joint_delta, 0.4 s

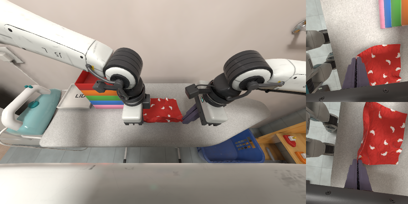R joints 88 53 -87 136 -91 81 172, 322 -134 956, 5 19 -98, 100 1 5, 2. L joints 115 21 -112 124 -80 67 8, 323 52 956, 5 -1 -100, 100 0 5, 2. Torso joints 384. Base. Head 0 55. Camera 142 0 1342, 57 0 -82, 0 -100 0

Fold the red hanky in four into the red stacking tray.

R639496339506552408499498 L498495495508519489502498 B500500500 E500500
